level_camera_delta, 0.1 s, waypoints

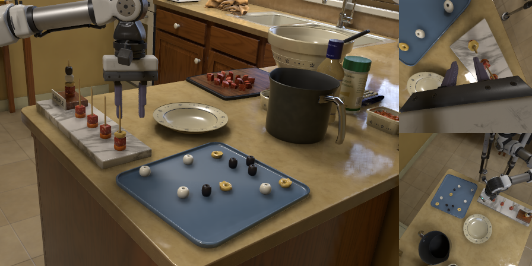R -125 373 918, 3 99 -11, -97 0 -25, 37. Camera 466, 3 41 91, 100 -7 0

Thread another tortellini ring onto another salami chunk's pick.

R565513485500498501500
